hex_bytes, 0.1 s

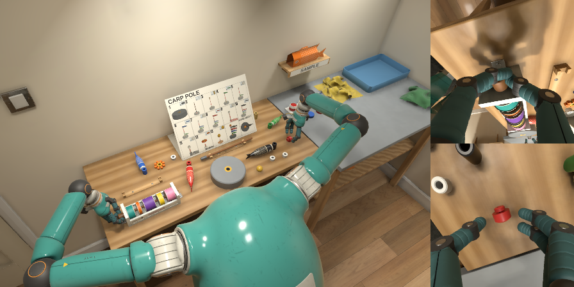R 382 1111 1096, -14 99 -3, -15 1 99, 46, tips 0 -32 146, 12 31 147, -12 30 146. L -378 1105 645, 32 94 14, -21 -8 98, 2, tips 0 11 144, 12 6 141, -12 -21 147. Base. Camera 1151, 0 73 68, 100 0 0

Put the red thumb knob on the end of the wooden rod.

7F87FC83B800800800A24800800800800800800800800800800800800800800800FFF800800800800800800800800800800800800
